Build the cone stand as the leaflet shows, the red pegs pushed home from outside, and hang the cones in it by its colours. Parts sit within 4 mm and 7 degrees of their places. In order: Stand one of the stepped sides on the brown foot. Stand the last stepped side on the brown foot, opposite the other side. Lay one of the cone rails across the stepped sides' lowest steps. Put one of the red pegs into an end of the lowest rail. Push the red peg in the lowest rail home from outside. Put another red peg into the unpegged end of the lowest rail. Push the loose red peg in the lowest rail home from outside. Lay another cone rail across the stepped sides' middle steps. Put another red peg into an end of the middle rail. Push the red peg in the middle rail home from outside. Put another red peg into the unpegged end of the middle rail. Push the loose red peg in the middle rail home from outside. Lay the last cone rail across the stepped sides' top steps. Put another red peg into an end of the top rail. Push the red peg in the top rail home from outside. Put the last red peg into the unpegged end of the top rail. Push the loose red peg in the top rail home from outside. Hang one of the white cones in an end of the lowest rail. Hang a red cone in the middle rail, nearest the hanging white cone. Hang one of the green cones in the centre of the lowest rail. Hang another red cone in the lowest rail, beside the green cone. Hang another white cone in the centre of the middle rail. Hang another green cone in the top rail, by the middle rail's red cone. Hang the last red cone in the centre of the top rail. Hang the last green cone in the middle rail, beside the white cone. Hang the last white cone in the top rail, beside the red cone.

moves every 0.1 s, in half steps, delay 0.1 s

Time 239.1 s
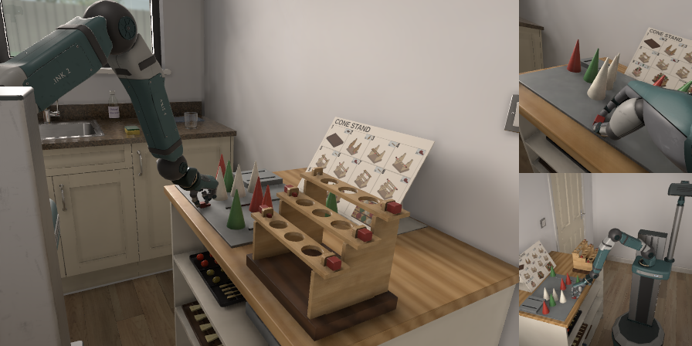C518 R460613515485590541579486560007t515530625i516561626m506544568e429493438

Rt500495500i499505500
Rt500495500i500507500m500500502
Rt500499500i500506499
Rm500500502
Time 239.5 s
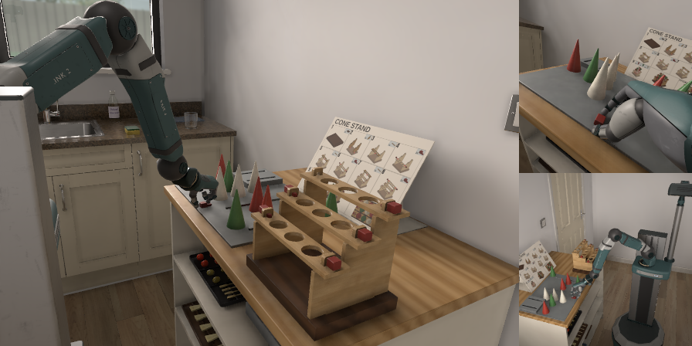C518 R460613515485590541579486559015t515525625i515567626m506544569e429493438

R500498500i500500499m500500502
R500486500i500498500m500500502
R500474500498500500500t500493500i500505501m500500502
R500468502492496500500t500490500i500509501m500500502
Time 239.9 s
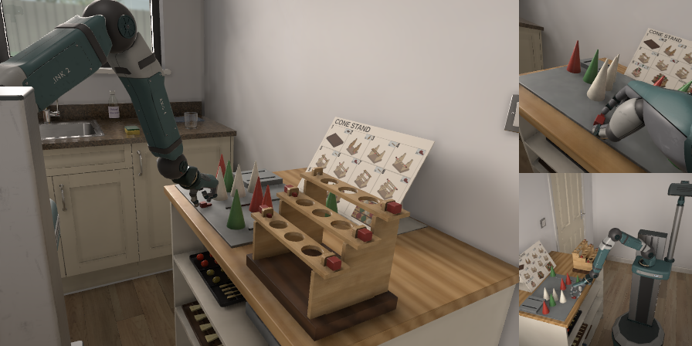C518 R460612515485590541579486560015t515526625i515568625m507544572e429492438

R499468504482490498500i500508500m500500502
R498474508468480494500
R496484509455468491500
R496488509449456488500i500501500
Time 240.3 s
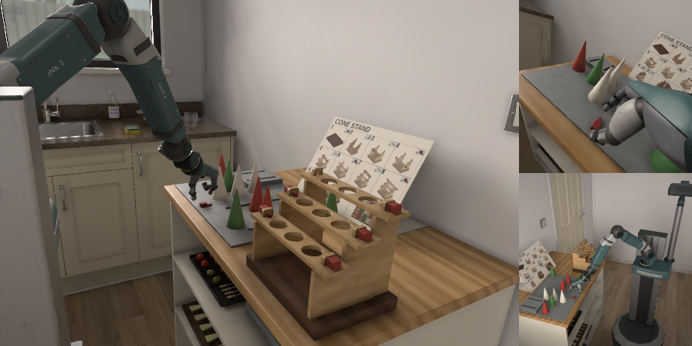C518 R460606515484596523572495569028t515517625i515577625m507544574e427487435

R494490509454450485500
R494492507466456488500
R495496503480468491500
R498498501491484496500
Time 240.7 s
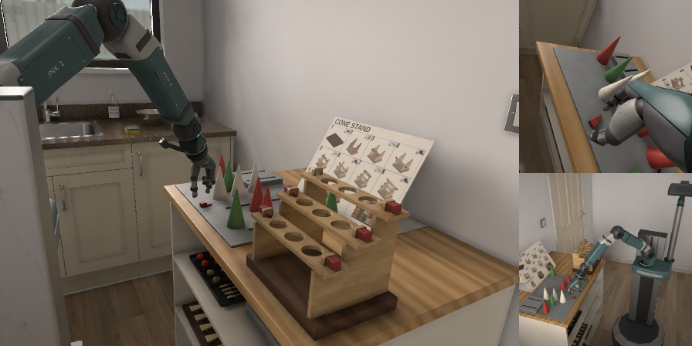C518 R459605515492599490547512588029t515516625i515578625m507544574e426487436

R500500502496494499500
R500500502
hold
hold
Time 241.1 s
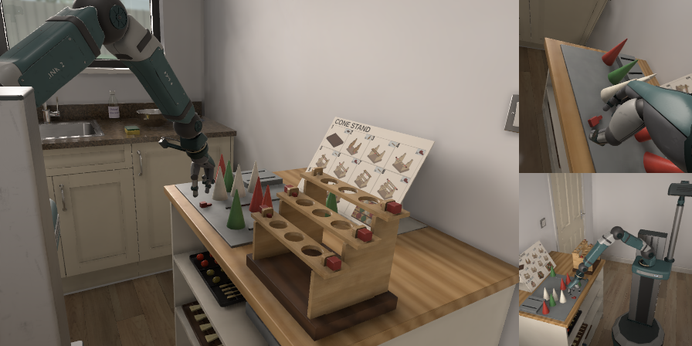C518 R459605515494599487543514589029t515516625i515578625m507544574e426488437

hold
R502514500
R503530503502502500500
R503542503
R504540499
